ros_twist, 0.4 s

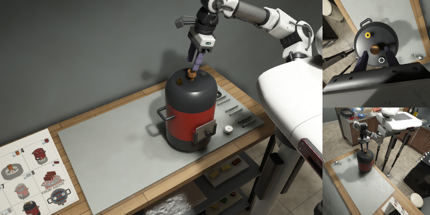R 564 224 408, 1 25 -97, 100 -2 1, 48. Base. Camera -205 546 956, 71 -18 -68, -28 -96 -3

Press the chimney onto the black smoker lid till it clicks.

twist: {linear: {x: 0.169, y: -0.109, z: -0.017}, angular: {x: -0.24, y: 0.01, z: 0.00}}
gripper: {position: 0.053}
cmd_vel: {linear: {x: 0.000, y: 0.000}, angular: {z: 0.000}}
